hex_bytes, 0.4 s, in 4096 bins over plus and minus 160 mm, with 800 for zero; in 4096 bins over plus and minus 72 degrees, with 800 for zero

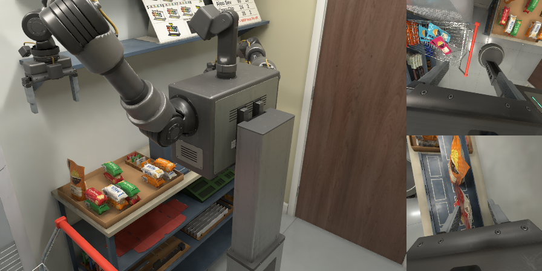R 6 645 1872, -58 81 -14, -70 -40 58, 60. L -410 348 897, 0 100 0, 67 0 74, 110. Base. Camera 1822, 0 45 89, 100 0 0

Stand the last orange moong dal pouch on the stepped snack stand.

A746F76C97C67BA8BB744800800800800800800000800800800
